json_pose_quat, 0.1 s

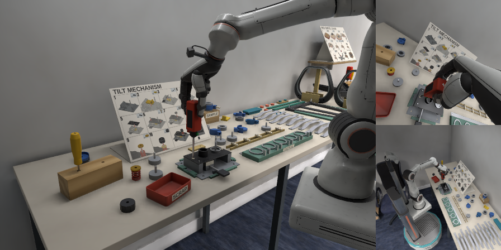R 555 79 232, -1 2 -100, 88 -48 -2, 35, tips 13 37 176, 34 90 178, 10 96 179, -14 60 79, -31 59 72. Base. Camera 121 881 476, 47 -83 -31, -87 -50 1
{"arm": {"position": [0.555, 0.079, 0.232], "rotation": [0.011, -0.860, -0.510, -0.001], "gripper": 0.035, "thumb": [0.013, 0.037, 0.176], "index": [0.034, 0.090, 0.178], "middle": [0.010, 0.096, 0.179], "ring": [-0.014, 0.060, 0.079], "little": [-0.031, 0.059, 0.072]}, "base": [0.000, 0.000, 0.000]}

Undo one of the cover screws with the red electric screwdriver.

{"arm": {"position": [0.554, 0.079, 0.236], "rotation": [0.014, -0.848, -0.529, 0.003], "gripper": 0.020, "thumb": [0.025, 0.075, 0.164], "index": [0.031, 0.072, 0.172], "middle": [0.008, 0.076, 0.171], "ring": [-0.014, 0.061, 0.079], "little": [-0.030, 0.059, 0.073]}}
